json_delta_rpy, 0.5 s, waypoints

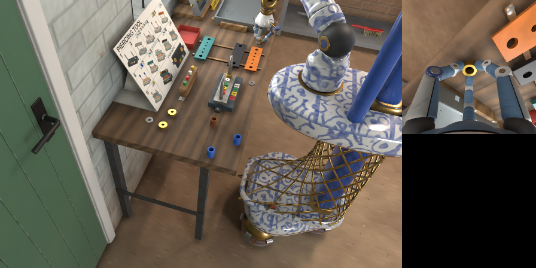R 331 -465 779, 1 0 -100, 94 35 1, 24, tips 0 -19 147, 18 11 148, -17 10 147. Base. Camera 230 1047 1745, 16 -64 -75, -96 -29 5

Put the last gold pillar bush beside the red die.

{"arm": {"position": {"x": 0.2, "y": 1.4, "z": 13.3}, "rotation": {"roll": 0.0, "pitch": 0.0, "yaw": 0.2}, "grip": 0.04, "thumb": {"thumb_x": 0.0, "thumb_y": 14.3, "thumb_z": -7.4}, "index": {"index_x": -18.6, "index_y": -10.8, "index_z": -10.9}, "middle": {"middle_x": 17.4, "middle_y": -10.2, "middle_z": -10.1}}}
